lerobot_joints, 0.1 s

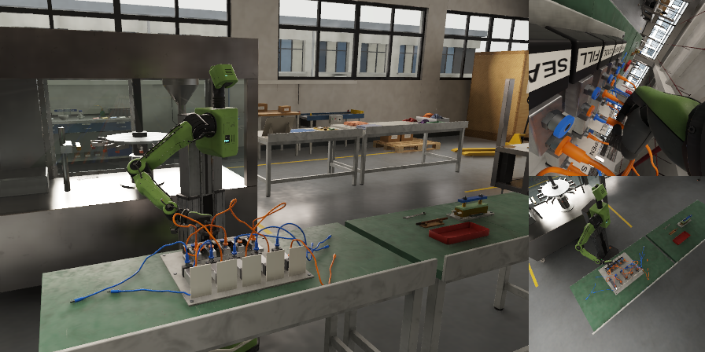R joints -29 54 96 21 -38, 454 -395 974, 94 -26 -23, 26 96 -4, 0, tips 18 37 105, 19 56 107, 7 45 63, -10 43 56. Torso joints 820. Base. Camera 1720 -1440 1629, -66 71 -24, 73 68 1
{"j1.pos": -29.4, "j2.pos": 54.5, "j3.pos": 96.4, "j4.pos": 20.7, "j5.pos": -37.7, "grip.pos": 0, "thumb_x.pos": 18.3, "thumb_y.pos": 37.0, "thumb_z.pos": 105.2, "index_x.pos": 18.6, "index_y.pos": 56.2, "index_z.pos": 107.3, "middle_x.pos": 6.7, "middle_y.pos": 45.2, "middle_z.pos": 62.7, "ring_x.pos": -10.0, "ring_y.pos": 42.9, "ring_z.pos": 55.6, "t1.pos": 819.9, "forward.pos": 0.0, "left.pos": 0.0, "turn_left.pos": 0.0}

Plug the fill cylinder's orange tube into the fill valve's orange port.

{"j1.pos": -28.8, "j2.pos": 53.5, "j3.pos": 95.8, "j4.pos": 20.5, "j5.pos": -37.1, "grip.pos": 0, "thumb_x.pos": 22.5, "thumb_y.pos": 62.1, "thumb_z.pos": 87.2, "index_x.pos": 25.8, "index_y.pos": 30.3, "index_z.pos": 85.4, "middle_x.pos": 6.7, "middle_y.pos": 44.8, "middle_z.pos": 63.1, "ring_x.pos": -9.9, "ring_y.pos": 42.6, "ring_z.pos": 56.0, "t1.pos": 819.9, "forward.pos": -0.1, "left.pos": 0.0, "turn_left.pos": 0.0}
